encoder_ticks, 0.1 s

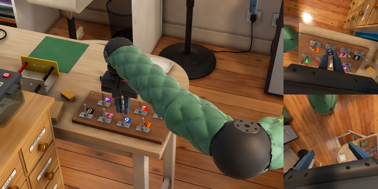R joints 116 28 -83 117 119 -97 92, 542 31 322, 0 0 -100, 0 100 0, 110. L joints 116 56 -119 96 103 -81 -47, 808 425 82, 0 0 -100, 99 14 0, 15. Torso joints 490. Camera 250 1322 1056, 36 -66 -66, -88 -47 -2
3368,2370,1108,3375,3403,949,3089,110,3365,2689,690,3139,3218,1124,1516,15,490

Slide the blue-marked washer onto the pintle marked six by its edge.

3368,2370,1108,3375,3403,949,3089,110,3360,2690,690,3139,3215,1128,1516,9,490
